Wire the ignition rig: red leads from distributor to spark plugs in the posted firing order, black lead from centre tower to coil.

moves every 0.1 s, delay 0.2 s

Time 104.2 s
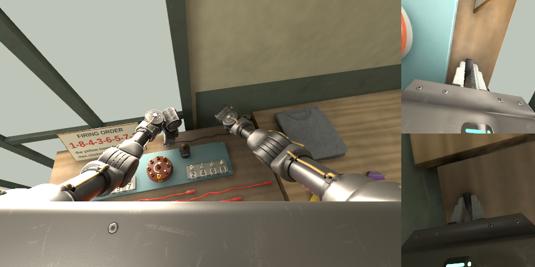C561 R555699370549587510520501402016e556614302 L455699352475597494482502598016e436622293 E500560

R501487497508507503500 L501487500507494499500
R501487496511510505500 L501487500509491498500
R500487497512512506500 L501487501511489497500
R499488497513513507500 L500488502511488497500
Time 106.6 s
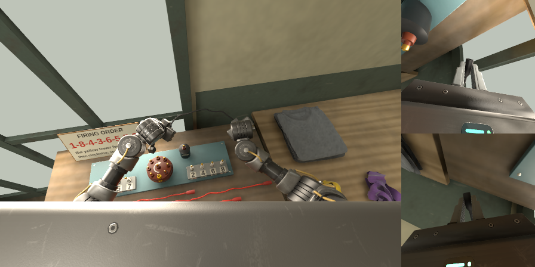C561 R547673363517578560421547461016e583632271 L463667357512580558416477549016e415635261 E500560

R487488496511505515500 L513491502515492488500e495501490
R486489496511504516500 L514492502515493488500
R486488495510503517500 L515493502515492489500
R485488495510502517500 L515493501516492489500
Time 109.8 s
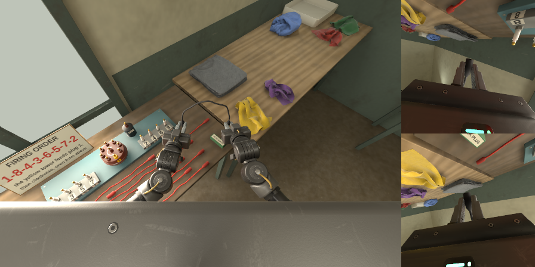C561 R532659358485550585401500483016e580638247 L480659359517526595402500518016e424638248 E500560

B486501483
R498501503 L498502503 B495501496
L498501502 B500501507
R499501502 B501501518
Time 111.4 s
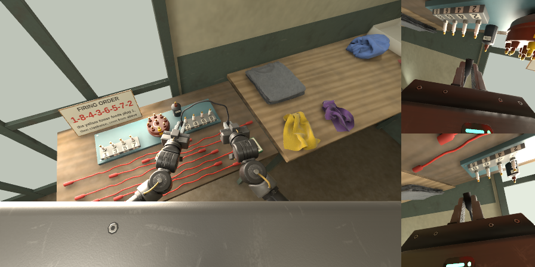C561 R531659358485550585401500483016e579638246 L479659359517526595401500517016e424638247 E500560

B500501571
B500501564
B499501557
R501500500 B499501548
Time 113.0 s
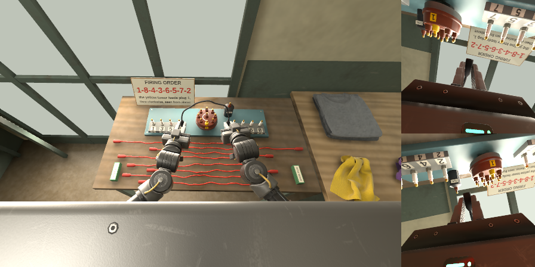C561 R532660358485550585401500483016e580638246 L479659359517526595401500517016e424638247 E500560

R511500545500501501500 L534500524500509499500
R513500554500502501500 L540499529500511500500
R514500557500503500500 L542499530500511500500
R512501555500503500500 L540500530500510500500
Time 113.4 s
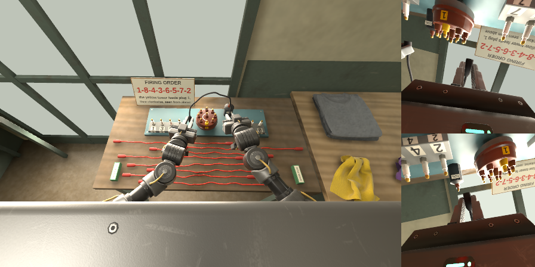C561 R535660372486550586401500484016e580637255 L490659366526525593404501527016e427638254 E500560

R510503550500503500500 L536503528500508501500
R506507539 L527508524499505501500
R502510528500501500500 L518510519499503500500
R501510516 L509510512
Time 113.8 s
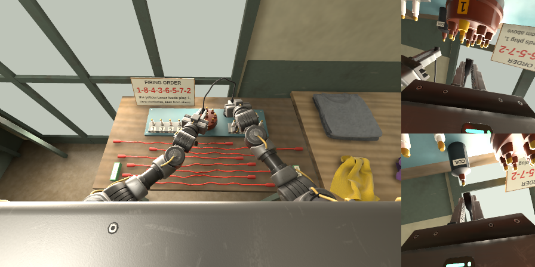C561 R539660391489550586401500488016e576632272 L504659376536525590407500538016e435635268 E500560

R500507507 L503507506
R499503501 L501504501
hold
hold
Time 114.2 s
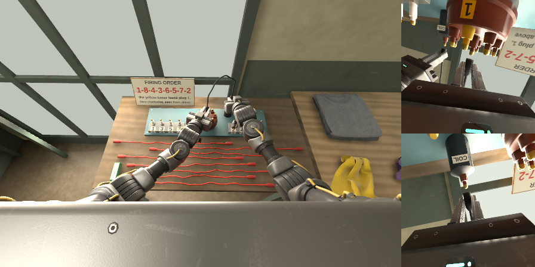C561 R540664400490550586401500489016e573630279 L509663382539526588408501540016e441632274 E500560

hold
R500503500499500499500 L499502500501500501500
R500506500 L499505499
R500508500 L499507499
R500508500 L500508500
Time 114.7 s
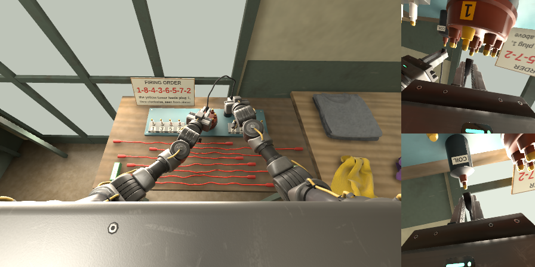C561 R540664399490550586401500489016e573630280 L509663382539526588408501540016e441632274 E500560

R500508499 L500507500
R500507499500501500500 L500506500
R500506500
hold
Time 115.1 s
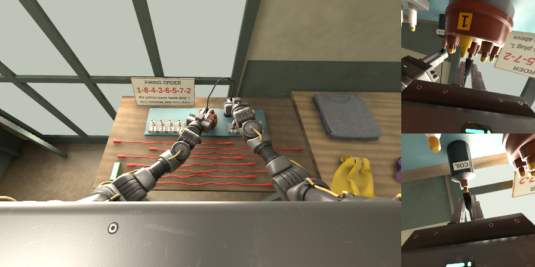C561 R540667400490550586401500489016e572629280 L509666382539525589408500540016e442632275 E500560

L500504501
hold
hold
R500510500 L500510500
R500516500 L500516500
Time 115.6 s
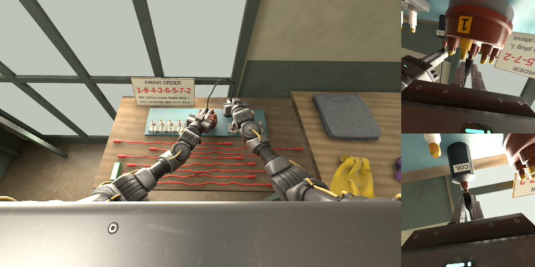C561 R540668400491550586401500489016e571630281 L509667383539525589408500540016e443632275 E500560

R500521500 L500522500
R500523500 L500524500
R500524500 L500524500
hold
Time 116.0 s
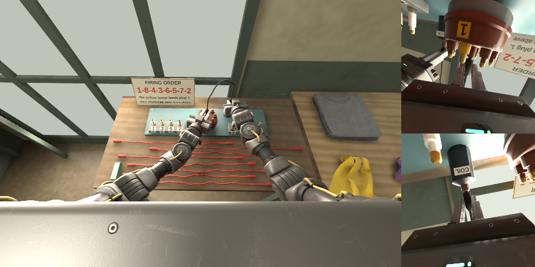C560 R540670401491548587401500490016e571630282 L509668384539522590408500540016e444632277 E500560

L500523501
hold
hold
hold
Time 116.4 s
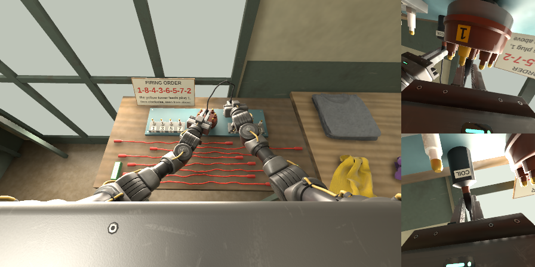C560 R540671402491546588401500490016e570630283 L509669384538520590408499539016e446632278 E500560

hold
R500509500 L500524501
R500501500 L500526501
R500499500 L500526500
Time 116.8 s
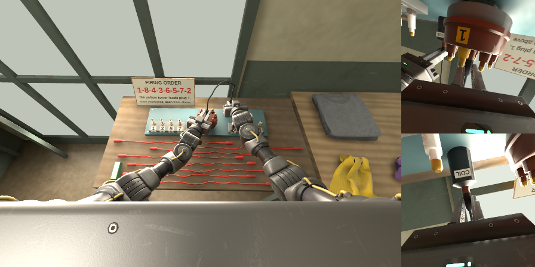C560 R540671402491547588401500490016e570630283 L509669384539520590408500539016e446632278 E500560

hold
L499521499
hold
hold
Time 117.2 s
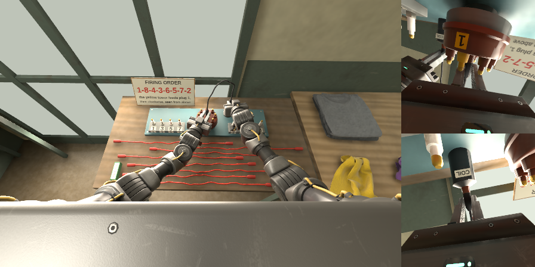C561 R540671400491550586401501490016e571630281 L509671383539520590408500540016e446632276 E500560

L499510499
L499501499
L499499499
R500499500
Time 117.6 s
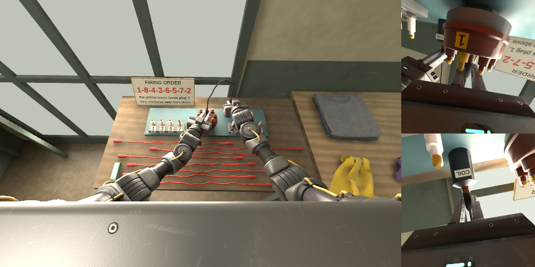C561 R540671400491550586401500489016e571629281 L509671383539522590408500540016e445631276 E500560

hold
hold
R500499500500500500510 L500498499499500500510
R500499500500500500508 L500498499499500500508
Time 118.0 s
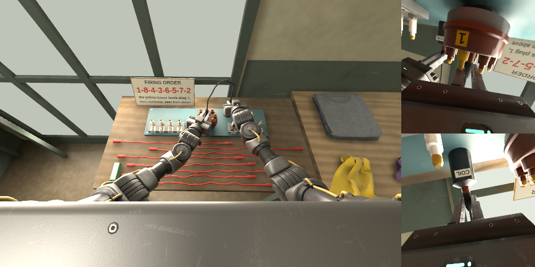C561 R540671399491551586401500489016e571630280 L509671382539525589408500540016e444632275 E500560

hold
hold
hold
hold
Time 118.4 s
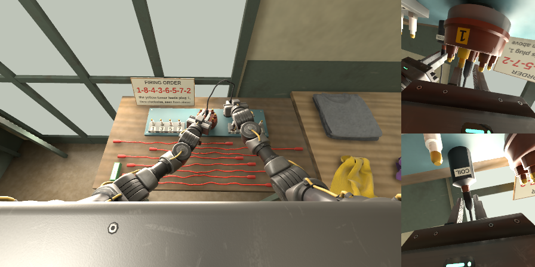C561 R540670399491551586401500489024e571629280 L509670382539526589408500540024e444632275 E500560

R500499497 L499500497e495500500
R501496492 L497499493
R502493484 L493496485
R503490476e515508479 L489494476
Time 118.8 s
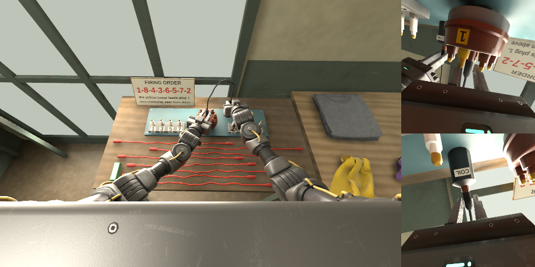C561 R540670398491551586401500489024e571630280 L508670381539526588408500540024e443632274 E500560

R502490471499499498500 L484494472499501503500
R501492471498498496500 L480496474497502506500
R500498476496496493500 L476500479495503510500
R498503481494495489500 L472505485492504513500
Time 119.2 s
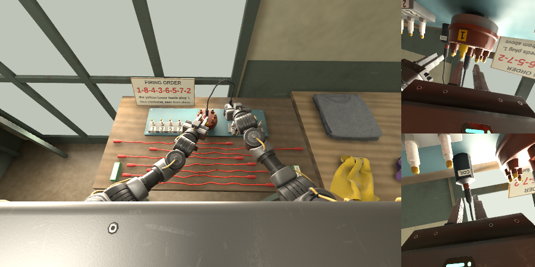C561 R541666389491552585401502488024e576632273 L504668373539528588409498541024e435635268 E500560

R497506484493494487500 L469509489490505516500
R497507485492494487500 L467510491489505517500
R498507485492494487500 L467510491489505517500
R498506485491494487500 L467509491489506517500
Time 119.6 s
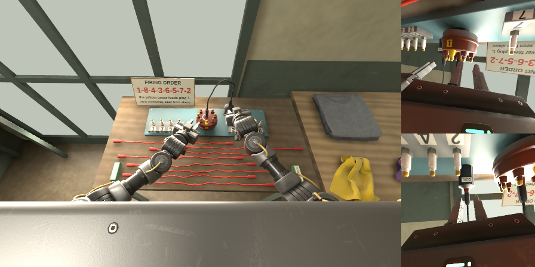C561 R540667381493559580403515481024e579633269 L492670366537545582413486547024e422635264 E500560

R498506485491493487500 L466509491489506518500
R497506486491493487500 L466508492489506518500
R498508486490492488503 L465508492489506517503
R499507487490492488500 L464508493489507517500
